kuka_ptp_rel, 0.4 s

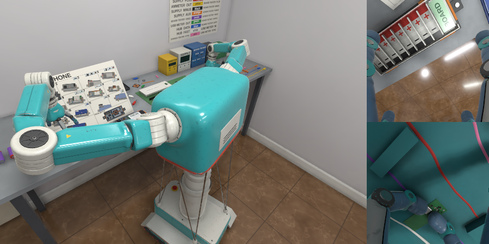R joints 39 98 -58 66 110 -71 -104, 358 -719 3, 1 0 -100, 16 99 0, 6, tips 0 -10 111, 95 0 110, 0 10 110, -95 0 110. L joints 71 89 -51 108 -78 98 -53, 422 412 156, 0 0 -100, 0 -100 0, 126, tips 0 73 123, 73 0 123, 0 -73 123, -73 0 123. Torso joints 323. Base. Camera -316 675 729, 42 -67 -62, -82 -57 6

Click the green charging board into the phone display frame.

R: PTP_REL {A1 0.00, A2 -0.05, A3 0.00, A4 -0.10, A5 0.02, A6 -0.01, A7 -0.07}
R: GRIP(2.4)
R: SET_thumb({thumb_x 0.0, thumb_y -2.2, thumb_z 0.0})
R: SET_middle({middle_x 0.0, middle_y -4.6, middle_z -0.2})
L: PTP_REL {A1 0.04, A2 -0.03, A3 0.00, A4 0.02, A5 -0.01, A6 0.04, A7 0.06}
